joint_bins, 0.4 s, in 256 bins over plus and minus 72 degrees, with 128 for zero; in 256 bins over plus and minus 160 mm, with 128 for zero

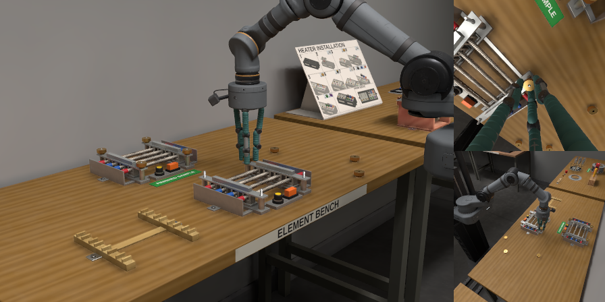R joints -37 24 48 79 -17 62 84, 615 194 55, -1 0 -100, 100 3 -1, 27. Torso joints 740. Base. Camera -287 1232 487, 66 -70 -29, -73 -68 -1

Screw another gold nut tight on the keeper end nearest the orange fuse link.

128 128 127 128 127 130 128 80 128 128 128 128
